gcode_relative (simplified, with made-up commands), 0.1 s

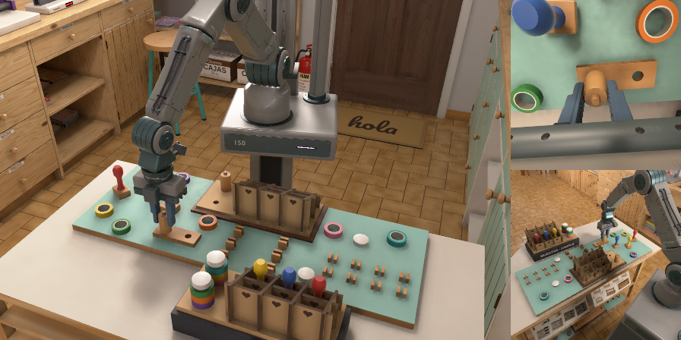R 570 -177 865, 0 0 -100, 23 97 0, 27. Base. Camera 1424 162 1592, -83 -12 -55, -14 99 0

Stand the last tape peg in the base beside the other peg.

G91 G1 X-2.6 Y1.8 Z11.1 A0.0 B0.0 C0.0 S0.1
